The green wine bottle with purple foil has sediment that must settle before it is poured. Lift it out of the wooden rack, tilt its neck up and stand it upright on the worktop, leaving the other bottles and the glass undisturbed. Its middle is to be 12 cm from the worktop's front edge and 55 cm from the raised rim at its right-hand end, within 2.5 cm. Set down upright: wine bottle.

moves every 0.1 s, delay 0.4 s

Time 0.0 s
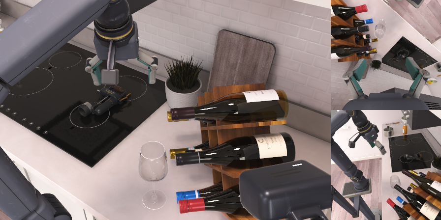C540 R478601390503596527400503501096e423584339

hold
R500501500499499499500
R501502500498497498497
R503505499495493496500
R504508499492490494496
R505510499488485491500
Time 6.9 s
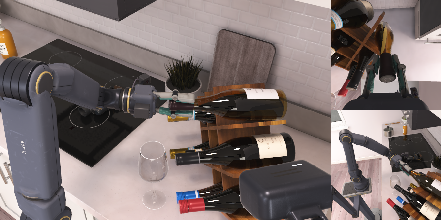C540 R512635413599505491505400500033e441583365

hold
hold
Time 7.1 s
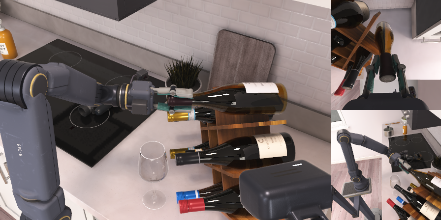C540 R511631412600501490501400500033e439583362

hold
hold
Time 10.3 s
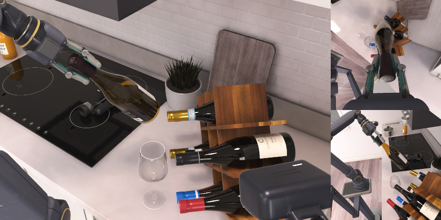C540 R456607409563575519562436545033e430586327

R507529505491495509500
R508531506490495509500
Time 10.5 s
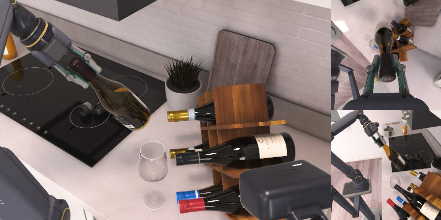C540 R455612411554582518565445553033e431585328

R509534506490495509500
R510535506490495509500
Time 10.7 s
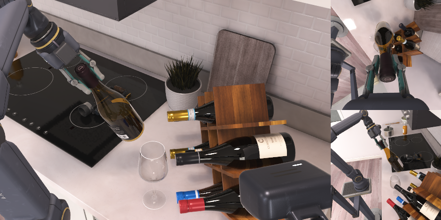C540 R456618413546588514566456560033e432584331

R510533505491496507500
R508529504493496505500
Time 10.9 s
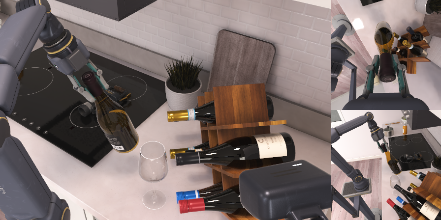C540 R458626414537593508567467566033e433584334

R506523504495496503500
R504518503497497503500
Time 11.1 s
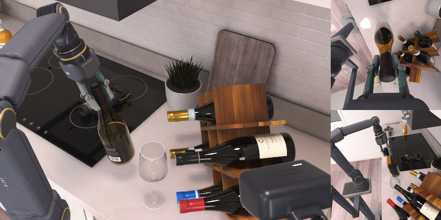C540 R460634415529596501567479571033e434583339

R503513502498498502500
R502510501
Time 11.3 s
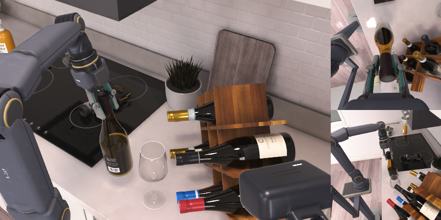C540 R462642416523597495566488574033e435582345

R501508501
R500507501
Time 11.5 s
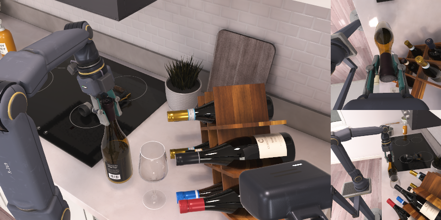C540 R463648417521598493564492577033e435582348

R500506500
R500504500
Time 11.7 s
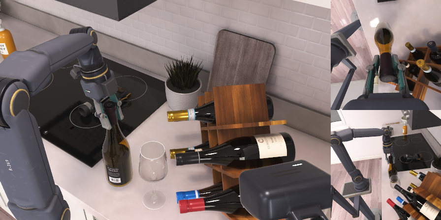C540 R464651417520598492563494578033e436582350

R500503499
R499502500
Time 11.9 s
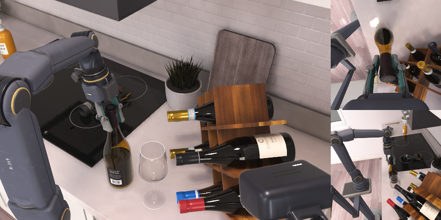C540 R464653418520598492563494578033e436582351

R499501500
hold
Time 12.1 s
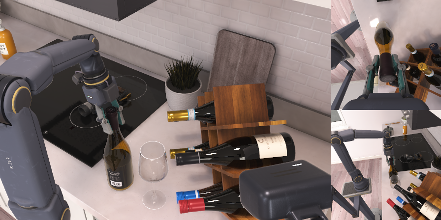C540 R464655418520598492563494578033e436582352

hold
R500500500
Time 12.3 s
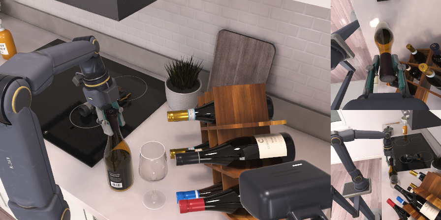C540 R465656418520598492563494578033e436582352

R500502500499500504533
hold
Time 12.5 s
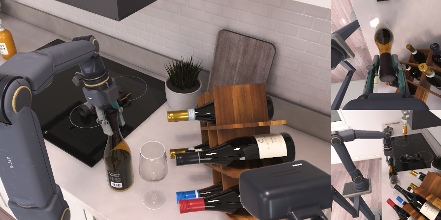C540 R464656418520598492563494578033e436582352

hold
hold
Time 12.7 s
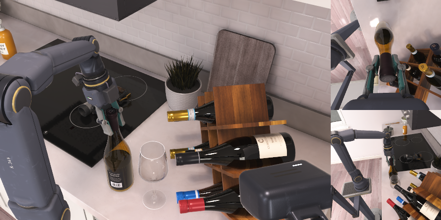C540 R464656418520598492563494578033e436582352

hold
hold
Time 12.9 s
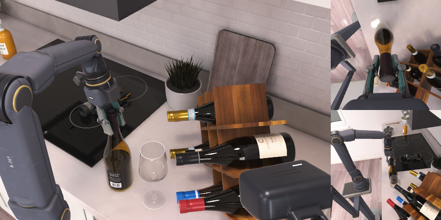C540 R465656418517598491563496578033e436582353

hold
hold
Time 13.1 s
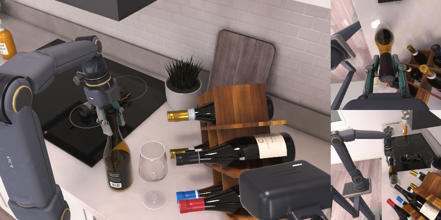C540 R464656418517598491563496578038e436582353

R500498500
R499492500
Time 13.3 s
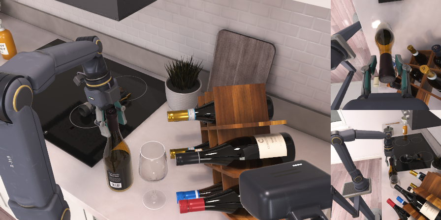C540 R464657418517598491563497578053e436582353

R499485500
R498474501
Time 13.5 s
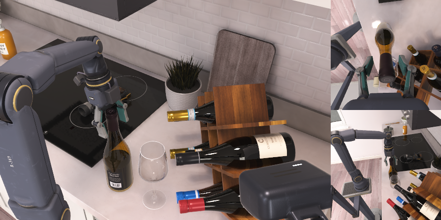C540 R464657418516598491563497578066e436582353

R497465502
R496462502
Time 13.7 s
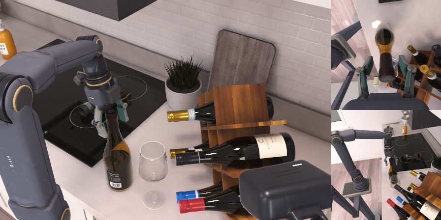C540 R464656418516598491563497578066e436582353

R497463502
R498471501
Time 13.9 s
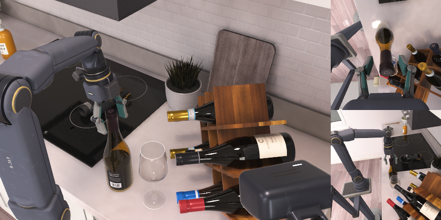C540 R464652418516598491563497578066e436582352

R498480501
R499490501
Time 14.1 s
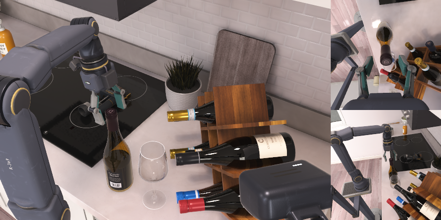C540 R463643418516598491563497578066e436582351

hold
hold
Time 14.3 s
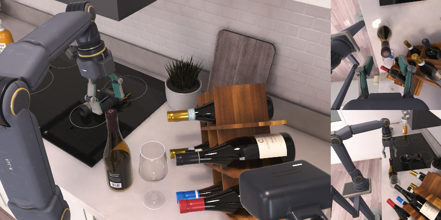C540 R463635419516598491563496578066e436582351

hold
hold
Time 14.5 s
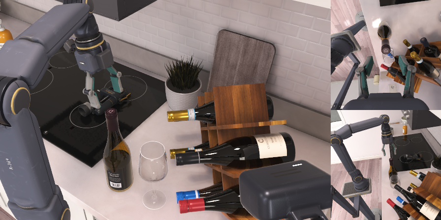C540 R462632419516598491563497578066e436582351

R500501500
R500502500
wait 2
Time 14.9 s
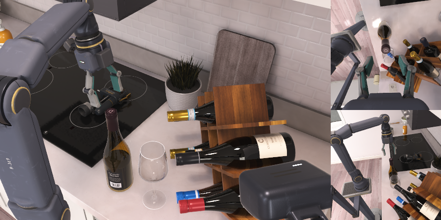C540 R462632419516598491563497578066e436582352

hold
hold
